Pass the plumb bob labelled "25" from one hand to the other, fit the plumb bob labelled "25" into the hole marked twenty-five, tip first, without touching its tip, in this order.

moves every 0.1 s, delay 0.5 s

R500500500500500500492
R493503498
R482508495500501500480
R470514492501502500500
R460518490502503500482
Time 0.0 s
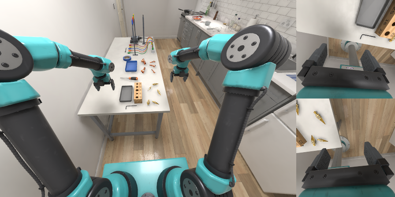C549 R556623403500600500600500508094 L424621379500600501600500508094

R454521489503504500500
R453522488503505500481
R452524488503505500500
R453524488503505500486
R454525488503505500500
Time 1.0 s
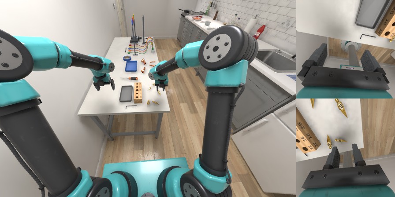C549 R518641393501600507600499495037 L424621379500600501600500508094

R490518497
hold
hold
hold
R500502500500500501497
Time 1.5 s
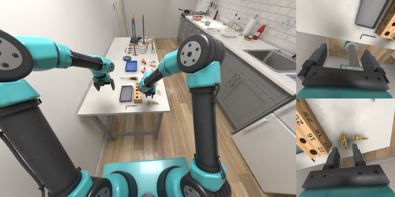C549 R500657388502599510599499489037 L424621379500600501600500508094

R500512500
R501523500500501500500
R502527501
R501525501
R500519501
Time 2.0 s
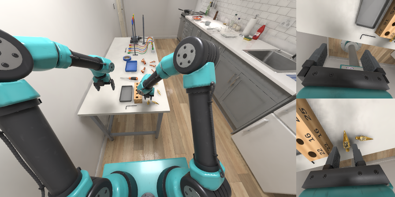C549 R499659388501599510599500489034 L424621379500600501600500508094

R500514501
R500507501
hold
hold
R500500500500500500466
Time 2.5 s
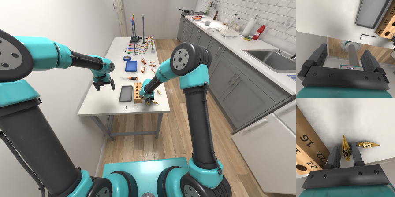C549 R500672388501599510599500488034 L424621379500600501600500508094

hold
hold
hold
hold
hold
R500489499500501501500 L509499499502506496493
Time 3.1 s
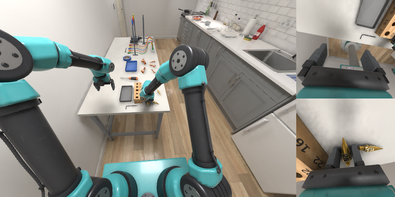C549 R500673388501599510599500488025 L424621379500600501600500508094

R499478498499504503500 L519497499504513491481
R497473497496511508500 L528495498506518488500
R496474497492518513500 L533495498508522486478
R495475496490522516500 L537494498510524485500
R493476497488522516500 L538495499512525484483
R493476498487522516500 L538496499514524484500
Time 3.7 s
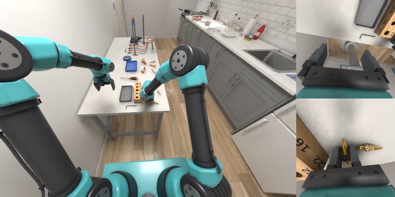C549 R499668388499600510599502485024 L428621378507600503600494498085

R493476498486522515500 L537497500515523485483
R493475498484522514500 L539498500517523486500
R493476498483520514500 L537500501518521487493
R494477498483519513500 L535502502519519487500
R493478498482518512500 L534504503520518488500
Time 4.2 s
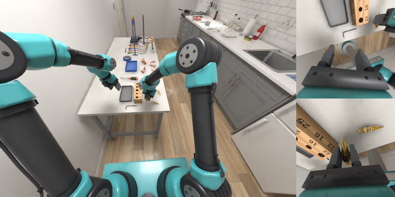C549 R496655386473596497582521447024 L448618378537592514584473453050

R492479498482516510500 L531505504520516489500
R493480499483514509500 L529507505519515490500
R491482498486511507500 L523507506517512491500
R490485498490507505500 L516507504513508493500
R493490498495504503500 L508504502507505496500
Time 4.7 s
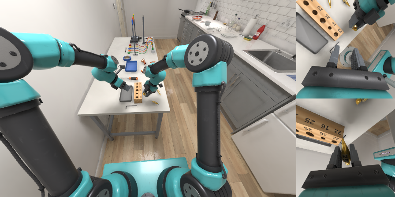C549 R493643385449585485553517417024 L466619378562576522555479419034

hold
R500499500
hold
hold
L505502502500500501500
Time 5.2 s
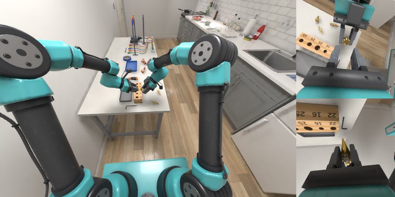C549 R488634384435573477534500406024 L479622381577558527534499406034

L511503504
L513504505500500501500
L510505504501499501500
L508505503
L506504502500500501500
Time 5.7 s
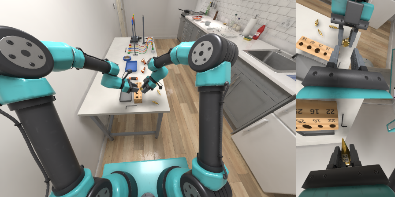C549 R488633384435572477533500406024 L481622381577558527533500406034

hold
L501501500
L500501500500500500466
hold
hold
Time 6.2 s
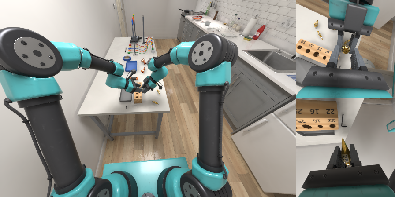C549 R488633384435572477533500406024 L485625383576559528534501406034

hold
hold
hold
hold
hold
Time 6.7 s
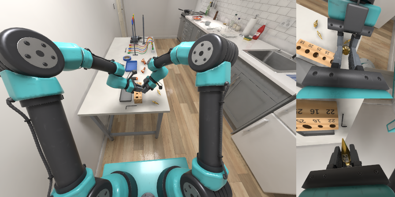C549 R488633384435572478533500406024 L485625383576559528534501406013

R500500500499500500514
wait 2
L501499500
R504496501500500500510
R513487503501500498500
R524478505502500497503 L498500504500500501500
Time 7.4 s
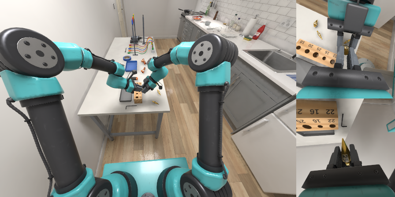C549 R488633384435572477533500406037 L485625383576559528534501406013

R533473505501500496500 L494501513499500504500
R538471504501500495500 L489503522497500508500
R537474500501500495500 L485504529494500514500
R536477498501500496500 L483505533493500518500
R536479497501500496500 L482508537493500521500
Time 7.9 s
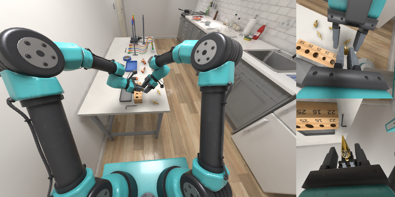C549 R493628385436574478533500406050 L485625384575560528534501406013

R534481495502499496500 L482511537493499522500
R529485495501499496500 L484514533494499520500
R522489496501500497500 L487516526495500516500
R511494498 L491517516497500510500
R504498499 L496516508
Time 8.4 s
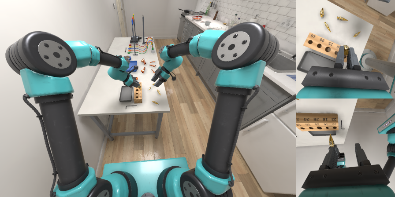C549 R514614386442579480533500405050 L477628400557580519532500405013

L498510504
hold
hold
L503506502
L506513505
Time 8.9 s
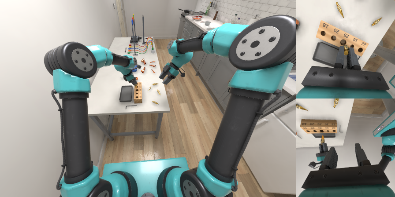C549 R524609384446582481533500406050 L471637412535593512533500406013

L505517504
L502517502
L500518500
L500516500
L499514500
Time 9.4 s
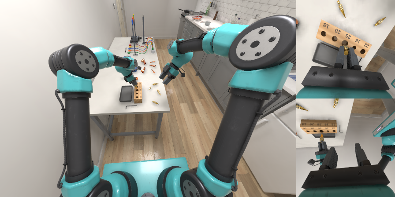C549 R524609384446582481533500406050 L472640413535593512533500406013

L499512500
L500511500
L500509500
L499507500
L499506500
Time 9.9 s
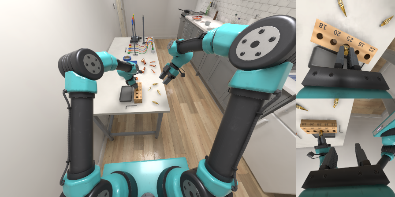C549 R524609384446582481533500406050 L472649414536593512533500406013

L500506500500500501500
hold
hold
L500503500
L500501500500500501518
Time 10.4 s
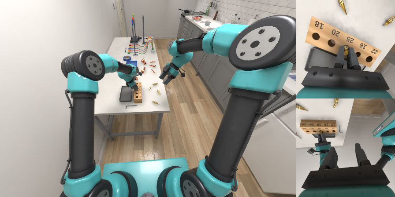C549 R524609384446582481533500406050 L472653414536592513533500406013

hold
hold
hold
L499496500500500500517
L498482498
L497467495500500500521
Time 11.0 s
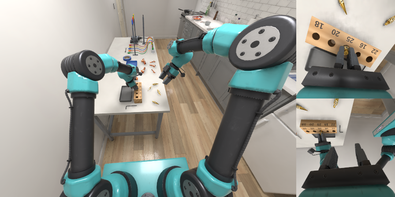C549 R524609384446582481533500406050 L472653414535593513533501406021

L497455487
L496452479
L496456471
L496465466
L497477469
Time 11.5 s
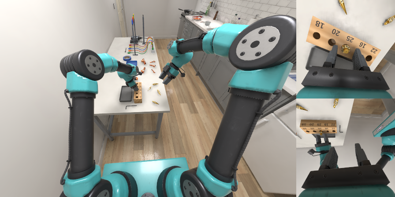C549 R524609384446582481533500406050 L472647413535593513533501406052

L499485475
L500494487
L499498495
hold
hold
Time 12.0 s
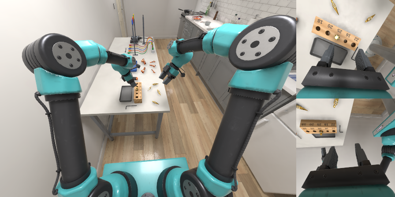C549 R524609384446582481533500406050 L470625399535593513533501406060

L500500501
hold
hold
hold
hold
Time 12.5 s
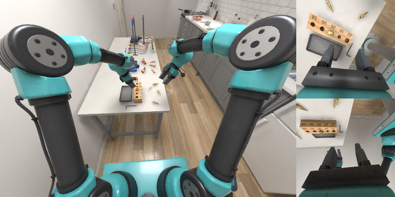C549 R524609384446582481533500406050 L469623394535593513533501406060

hold
hold
hold
hold
hold
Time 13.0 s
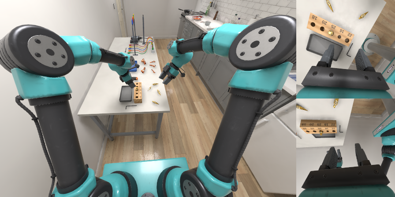C549 R524609384446582481533500406050 L469623394535593513533500406060

hold
hold
hold
hold
hold
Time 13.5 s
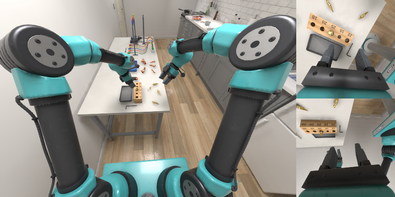C549 R524609384446582481533500406050 L469623394535593513533500406060

done
